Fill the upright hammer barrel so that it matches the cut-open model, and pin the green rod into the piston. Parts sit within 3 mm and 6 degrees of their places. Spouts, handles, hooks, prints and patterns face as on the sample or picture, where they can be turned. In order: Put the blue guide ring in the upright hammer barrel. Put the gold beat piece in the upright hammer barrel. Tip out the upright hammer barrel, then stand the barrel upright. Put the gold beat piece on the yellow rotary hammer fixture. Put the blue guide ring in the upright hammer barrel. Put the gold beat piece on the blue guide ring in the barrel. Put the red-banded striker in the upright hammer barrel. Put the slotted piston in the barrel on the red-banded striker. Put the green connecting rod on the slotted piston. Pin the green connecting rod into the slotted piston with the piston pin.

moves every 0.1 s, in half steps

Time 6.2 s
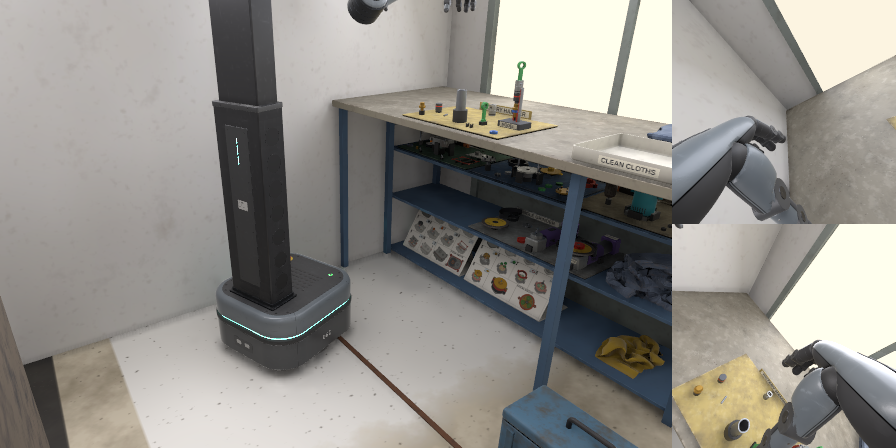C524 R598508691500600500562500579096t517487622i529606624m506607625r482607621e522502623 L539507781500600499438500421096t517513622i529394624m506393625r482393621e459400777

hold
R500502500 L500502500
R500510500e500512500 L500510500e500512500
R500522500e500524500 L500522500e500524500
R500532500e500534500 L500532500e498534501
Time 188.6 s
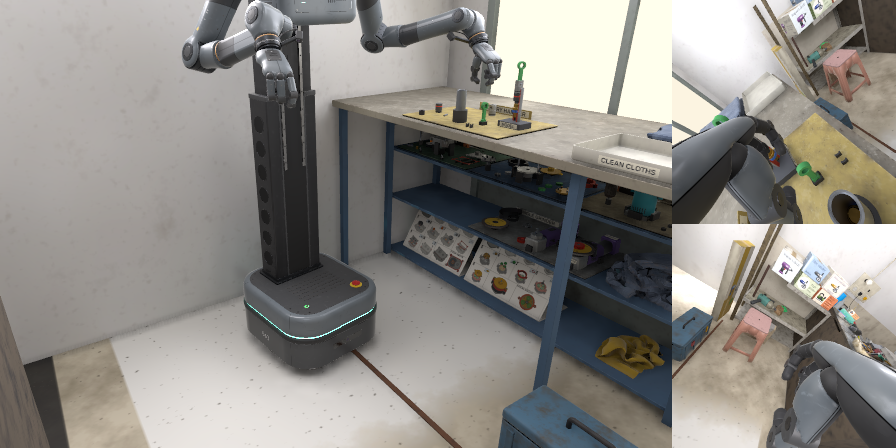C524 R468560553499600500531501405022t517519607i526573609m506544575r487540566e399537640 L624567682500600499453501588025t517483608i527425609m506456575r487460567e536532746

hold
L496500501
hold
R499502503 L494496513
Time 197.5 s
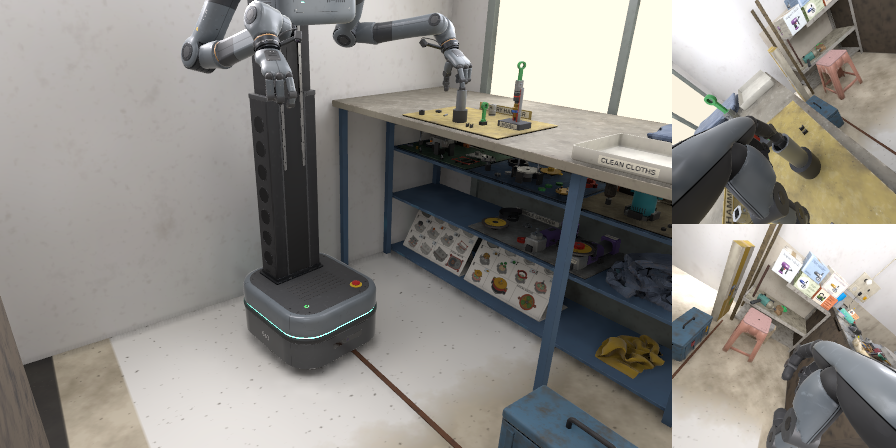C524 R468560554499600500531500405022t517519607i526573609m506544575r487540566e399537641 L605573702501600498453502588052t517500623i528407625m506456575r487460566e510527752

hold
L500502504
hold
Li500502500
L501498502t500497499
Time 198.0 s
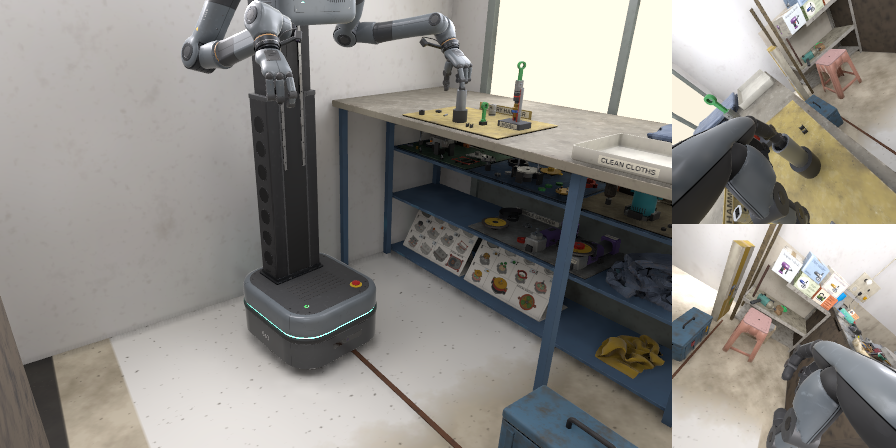C524 R468560553499600500531500405022t517519607i526573609m506544575r487540566e399537641 L605573702501600498453502588052t517500623i528407625m506456575r487460566e511527753

L501476502t500492494i499507495
L510454505500496500500t500486485i499511488
L544468515500486500500t500488486i499512485
L578496523500478500500t500491491i499510489
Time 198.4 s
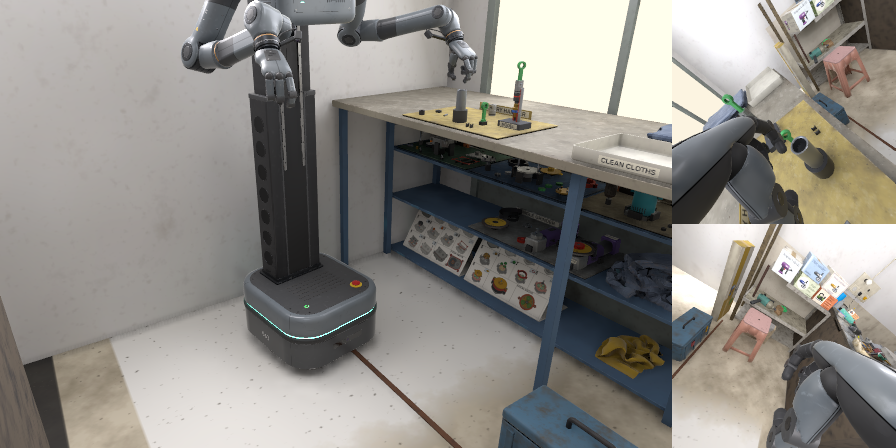C524 R468560553499600500531500405022t517519607i526573609m506544575r487540566e399537641 L612566704500600499447501585030t517485609i527422612m506456575r487460566e514527754

L594518528500474500500t501499500i500502499
L598530531500472500500t501489497i499509496m500500498r500500498
L593540528500472500500t500498499i500502499m500500501r500500501
L586548527501472497500t500493497i500504498m500500499r500500499
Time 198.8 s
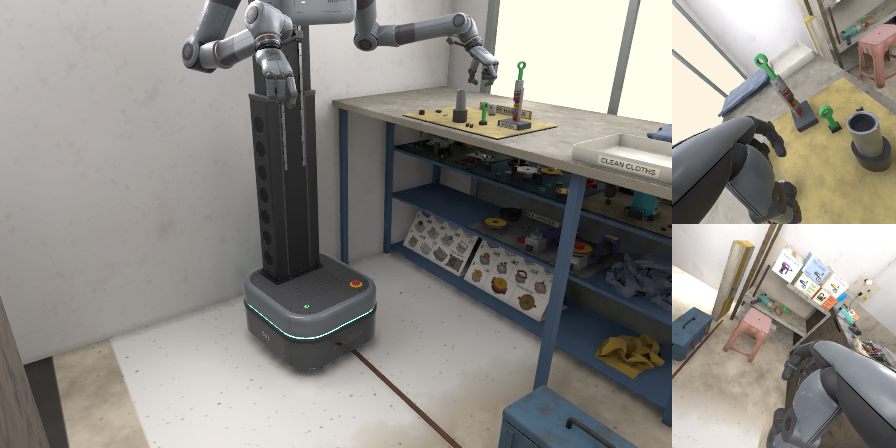C524 R468560554499600500531500405022t517519607i526573609m506544575r487540566e399537641 L633573710499600499430501571020t517479608i526428609m506456574r487460566e529531750

L574556525501474497500t500503500i500497500m500500501r500500501
L561562519501476497500t500503500i500498500
L539560513502482499500
L517552506502488499500
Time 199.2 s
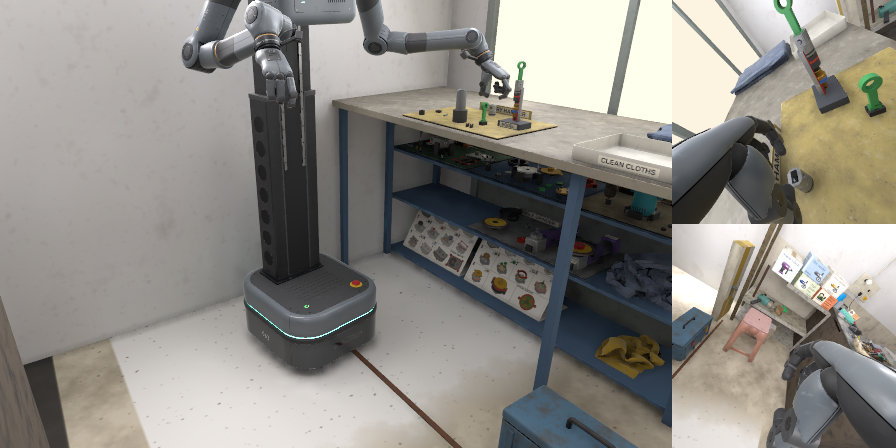C524 R468560554499600500531500405022t517519607i526573609m506544575r487540566e399537641 L644586713499600499420500560023t517481607i526426609m506456575r487460566e538534743

L503532503
L498512501499498498500
hold
hold
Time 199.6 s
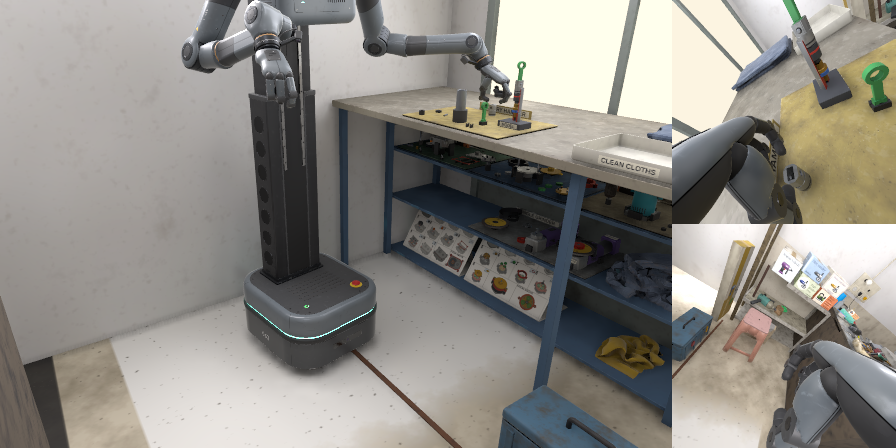C524 R468560554499600500531500405022t517519607i526573609m506544575r487540566e399537641 L645588713500600499419501558024t517481607i526426609m506456575r487460566e538535742

L498516501t500497500i500503500
L498530501t500495500i500505500e502512482
L499528503501498497500e502512482
L499520503i500505500
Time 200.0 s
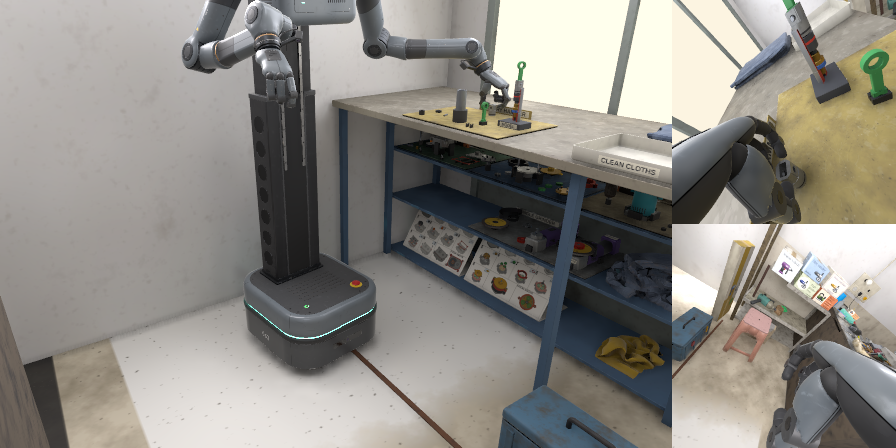C524 R468560554499600500531501405022t517519607i526573609m506544575r487540566e399537641 L645593713501600499418501557017t517477607i526431609m506456575r487460566e537537740

L497512503500500500500t500498500i500505500
Li500505500
Lt500498500i500505500
Lt500497500i500505500
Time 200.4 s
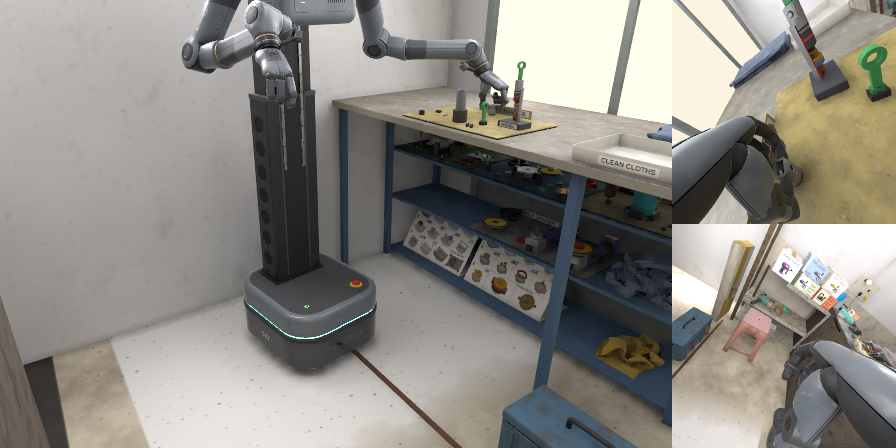C524 R468560554499600500531500405022t517519607i526573609m506544575r487540566e399537640 L644594714501600499418501557012t517475608i525437609m506456575r487460566e537537740

Lt500496500i500505500
Lt500500499i500501500
Lt500498499i500502498m500500498r500500499
Li500503498m500500497r500500497
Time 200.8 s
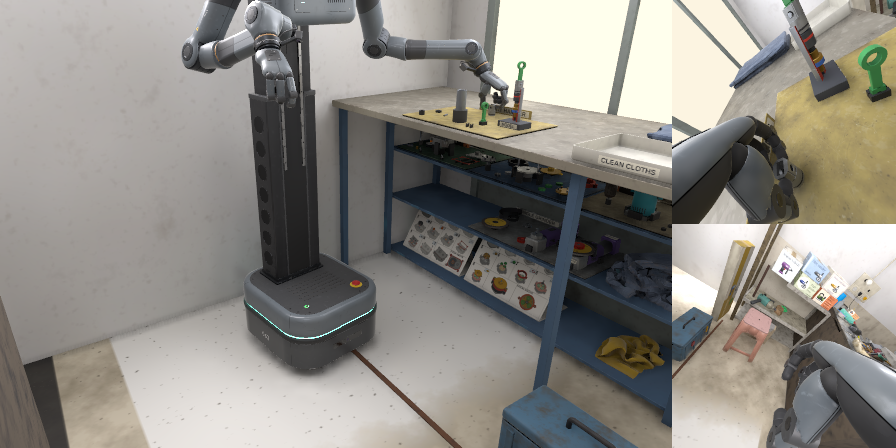C524 R468560554499600500531500405022t517519607i526573609m506544575r487540566e399537640 L644594713501600499418501557010t517474607i525438609m506456574r487460566e537537740

Lt501496499i500504498m500500497
Li500505498m500500497r500500497
L498498501m500500497r500500497
L498486501500496500500t500497499m500500497
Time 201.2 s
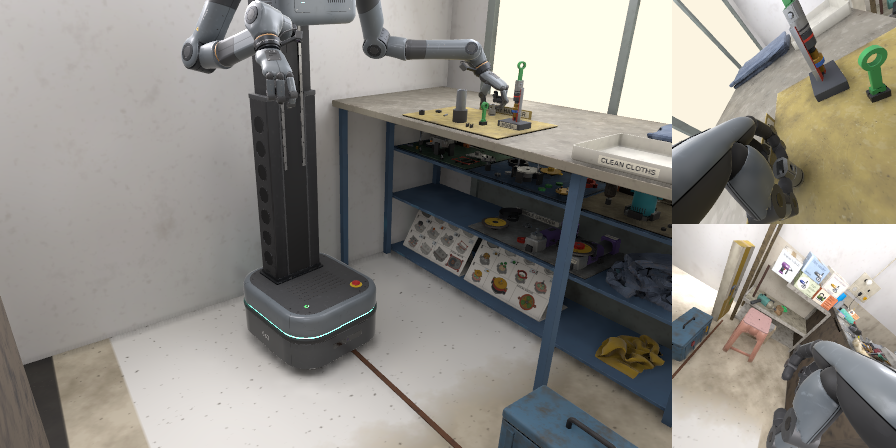C524 R468560554499600500531500405022t517519607i526573609m506544575r487540566e399537640 L644593713501600499418501557009t518473607i525438609m506456570r487460562e537537740

L496472501500490500500m500500497r500500497
L493464498500480500500
L488460496500472500500m500500497r500499498
R496502501 L482458492500468500500
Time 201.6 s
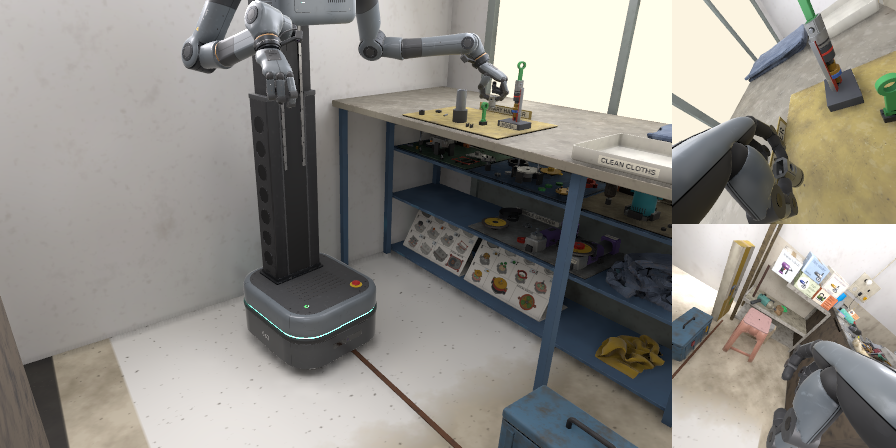C524 R468560554499600500531500405022t517519607i526573609m506544575r487540566e399537641 L643585713501600500409501543009t517472608i525438609m506456566r487459559e533538738

L478460487500466500500
L475462484500464500500m500499499r500499499
L472466483500466500500
L469470482500466500500e476512473
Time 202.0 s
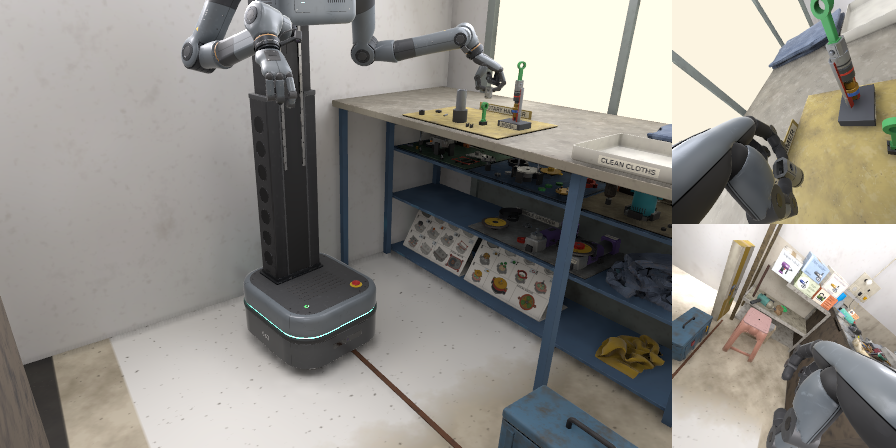C524 R468560553499600500531501405022t517519607i526573609m506544575r487540566e399537641 L637576709501600500401501517009t517472608i525438609m506455565r487458558e526542732

L467470481500466500500e480506486
L465472481500466500500e485502495
L463476482500466500500e490502495
L463478482501464502500e492502497
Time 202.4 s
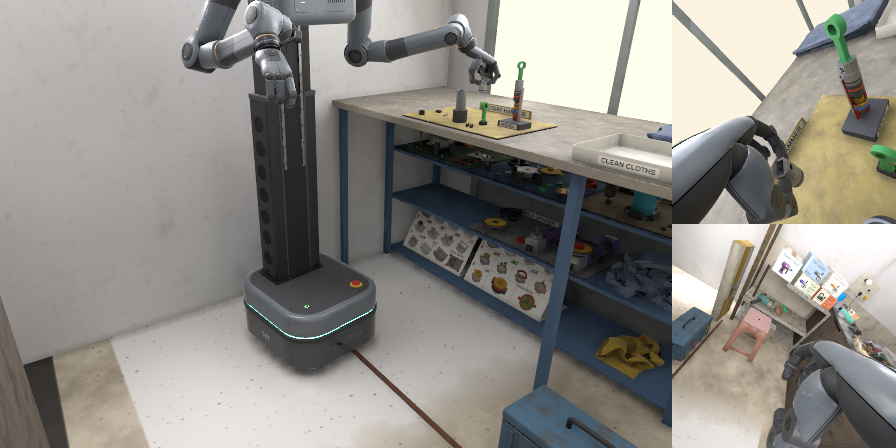C524 R468560554499600500531501405022t517519607i526573609m506544575r487540566e399537641 L630571705501600500400501494009t517472608i525438609m506455565r487458558e520543730

L462478480501464502500e499502496
L463480478500466500500e501502497
L462482478500466500500e506502498
L462484478500466500500e509502496
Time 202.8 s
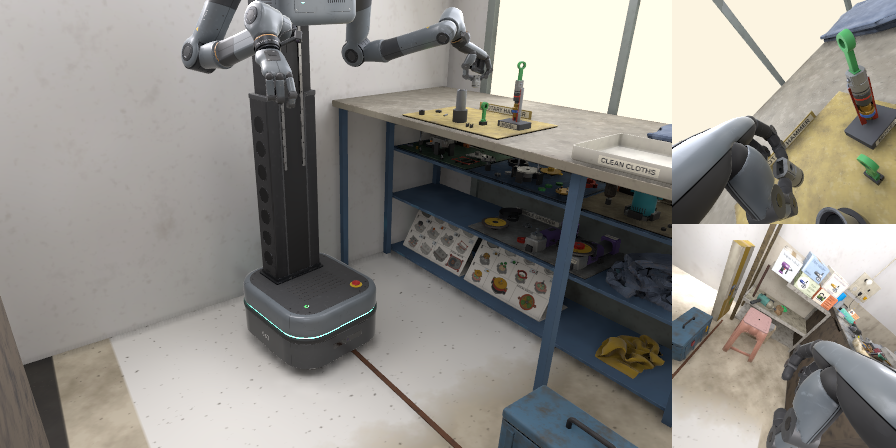C524 R468560553499600500531501405022t517519607i526573609m506544575r487540566e399537641 L621565699501600501407502464009t517472608i525438609m506455565r487458558e519543730

L460484479498466501500e513502495
L459486477498466501500e517502493
L459490477501466502500e520504490
L462496480501468502500e516508481
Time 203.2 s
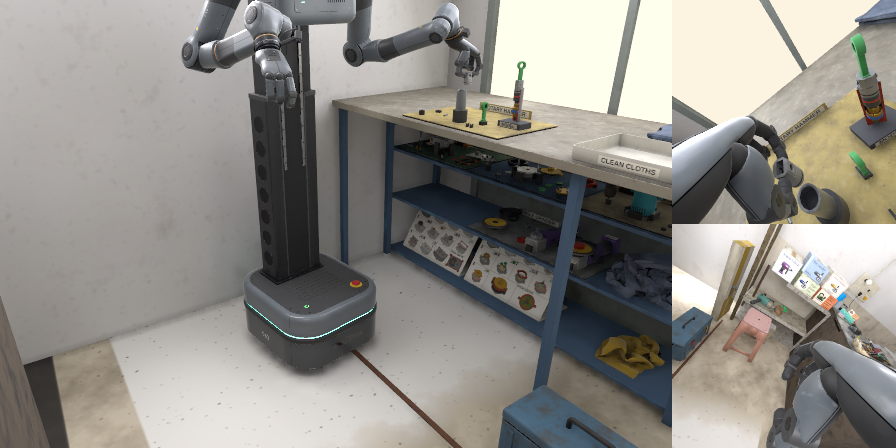C524 R468560553499600500531500405022t517519607i526573609m506544575r487540566e399537641 L613563694501600501418501443009t517472608i525438609m506455565r487458558e520543730

L469502482500474500500e514508482
L478514487498482501500e513504490
L488522496499488503500e513502499
L494516502501494502500
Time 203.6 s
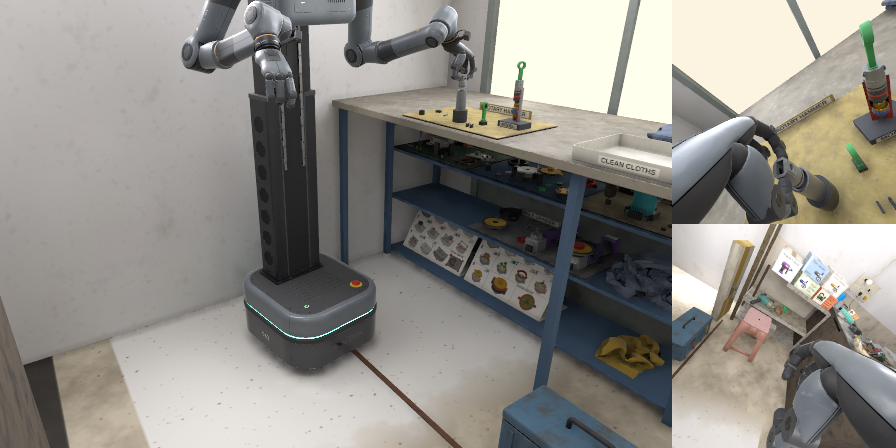C524 R468561553499600500531501405022t517519607i526573609m506544575r487540566e399537641 L608565691501600501428501431009t517472608i525438609m506455565r487458558e521543729

L499506503
hold
hold
L499506503500496500500
L499510503499494498500
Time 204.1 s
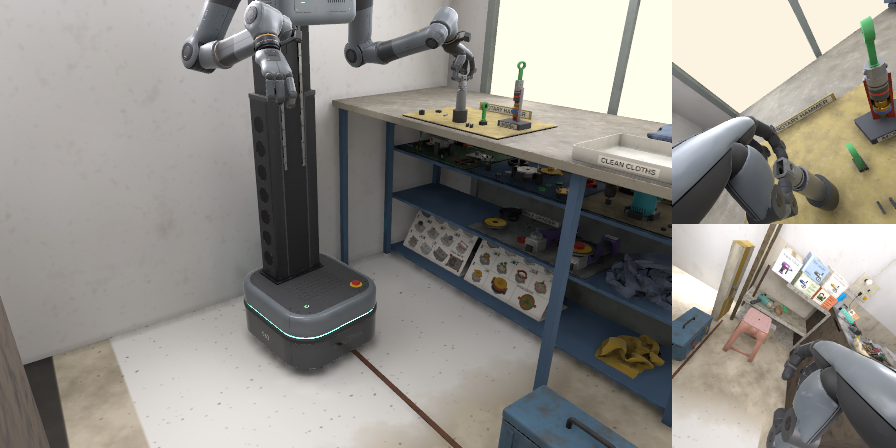C524 R468560553499600500531500405022t517519607i526573609m506544575r487540566e399537641 L608566691501600501429501430009t517472608i525438609m506455565r487458558e521544728

L499512503497496499500
L499512503
L499514503
L499518503
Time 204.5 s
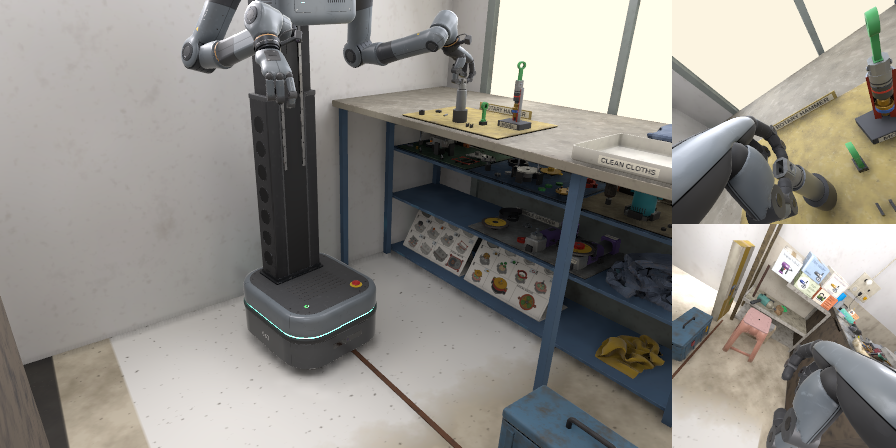C524 R468560553499600500531500405022t517519607i526573609m506544575r487540566e399537641 L608568691501600500430501428009t517472607i525438609m506455565r487458558e520544728

L498524501
L498526501
L498526501
L500522500
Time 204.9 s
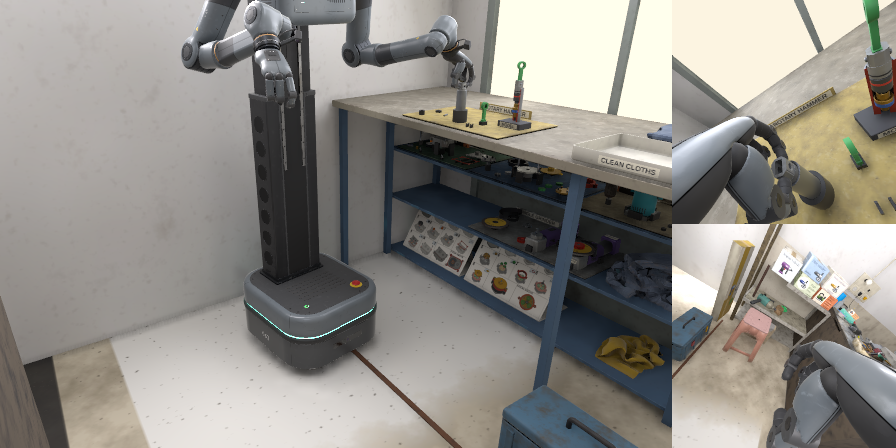C524 R468560553499600500531500405022t517519607i526573609m506544575r487540566e399537641 L608572691502600500430501428009t517472607i525437609m506455565r487458558e519544728

L499518503
L499516503501500502500t502499500
L501510502
L501504502
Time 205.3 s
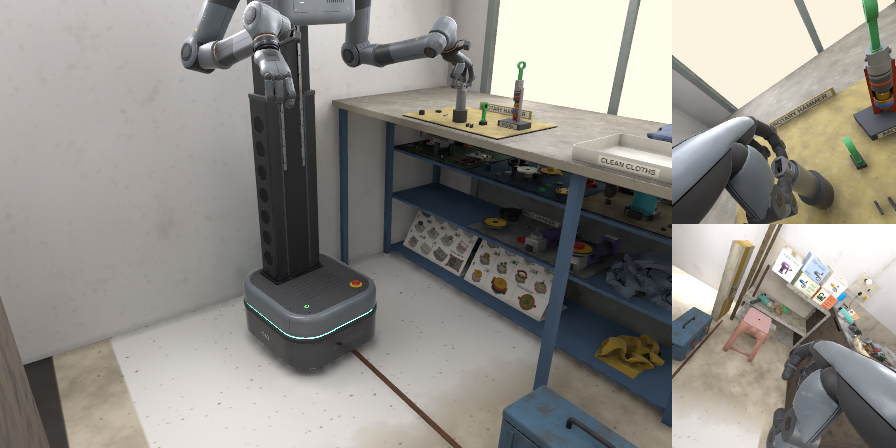C524 R467561553499600500531500405022t517519607i526573609m506544575r487540566e399537641 L608572691502600500430502428009t517472607i525437608m506455565r487458558e519544728

hold
hold
hold
hold
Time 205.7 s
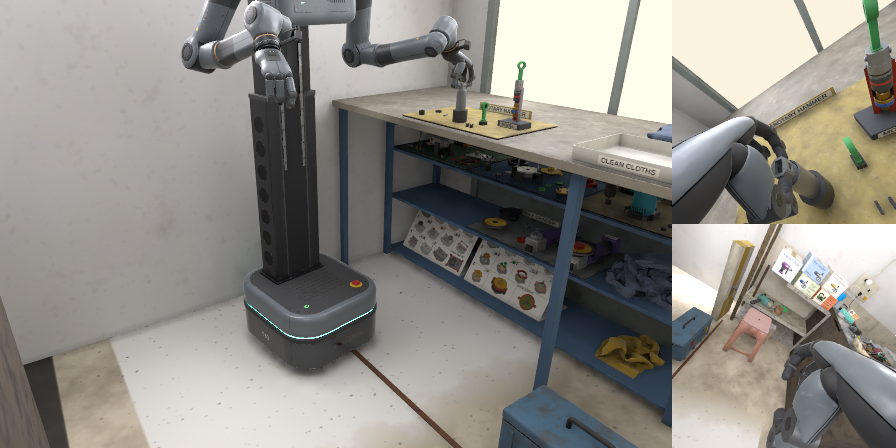C524 R468560553499600500531500405022t517519607i526573609m506544575r487540566e399537641 L608572691501600501430501428009t517472607i525437609m506455565r487458558e519544728

hold
L501504502t501499500i500504499
L500502500i500501500
Lt500501500i500499500
Lt500502500i500499500
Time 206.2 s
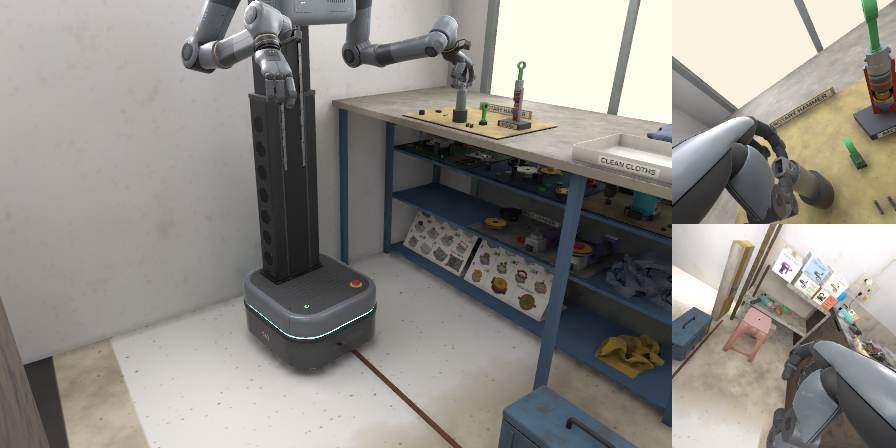C524 R468560554499600500531500405022t517519607i526573609m506544575r487540566e399537641 L608572691501600501430501428011t517473607i525436609m506455565r487458558e519544728

Lt500503500i500498500
L501498502t500503500i500498500
L504480499t500505500i501493499m500500502r500500501
L512464491t500507500i501491500m500501505r500501505e537506485
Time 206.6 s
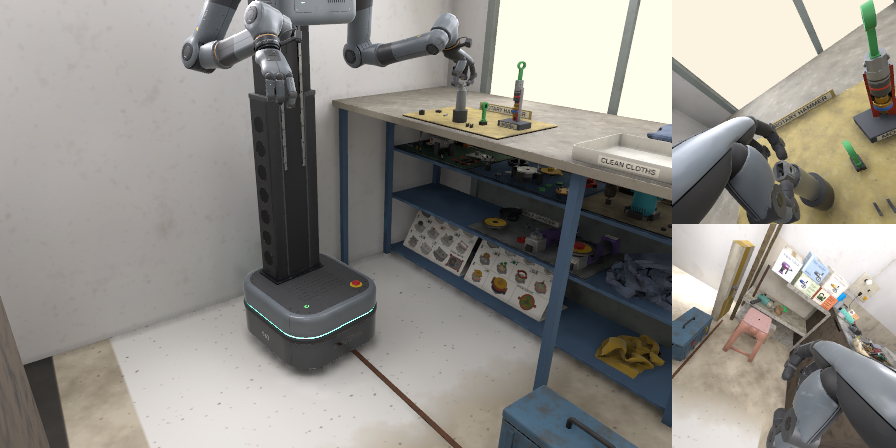C524 R468560554499600500531500405022t517519607i526573609m506544575r487540566e399537641 L608570691501600501430501428016t517476607i526433609m506455565r487458558e520544727

L538482470m500500506r500502506e560510468
L560514451m500500506r500501506e575512449
L564536445499500503500m500500505r500501504e569508445
L557544452
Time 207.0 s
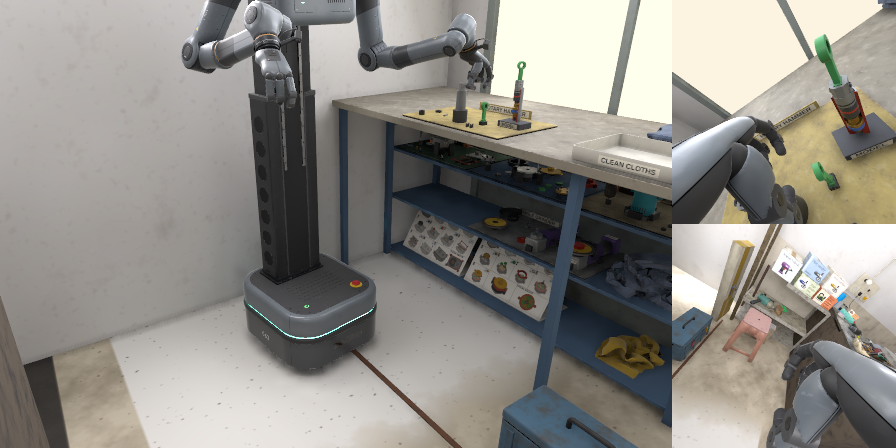C524 R468560553499600500531500405022t517519607i526573609m506544575r487540566e399537641 L621572680500600500430500428025t517482607i526426609m506456573r487460566e533546719

L536546471
L515544488m500500501
L502528499
L498508501
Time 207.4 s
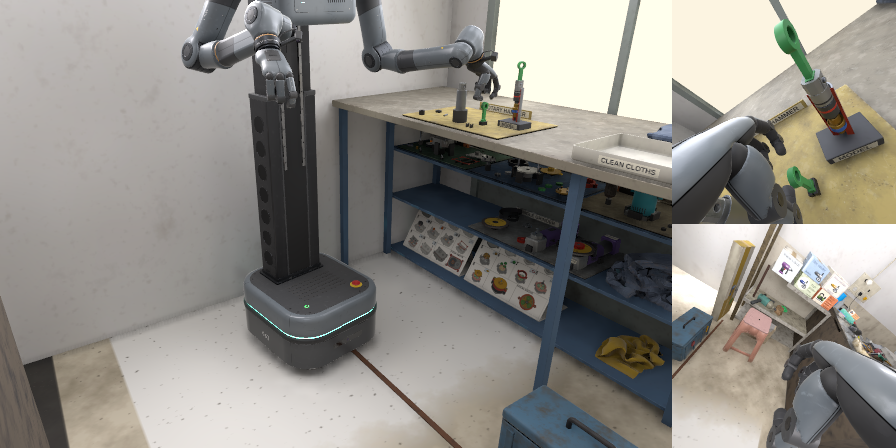C524 R468560553499600500532501405022t517519607i526573609m506544575r487540566e399537641 L625579677500600500430500428025t517482607i526426609m506456575r487460566e536546715

L498502501
hold
hold
hold
